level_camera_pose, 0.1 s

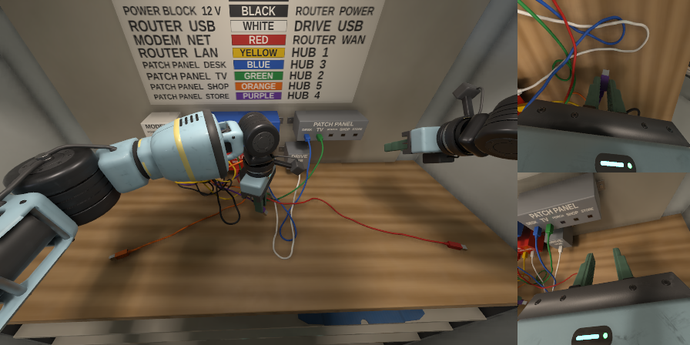R 350 251 397, -8 64 77, 100 1 9, 34. L 6 386 323, 4 100 -2, -36 -1 -93, 14. Base. Head 0 40. Camera 474, 0 64 76, 100 0 0
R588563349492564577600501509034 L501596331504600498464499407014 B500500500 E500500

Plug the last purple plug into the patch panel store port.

L503595330506600497465499406000
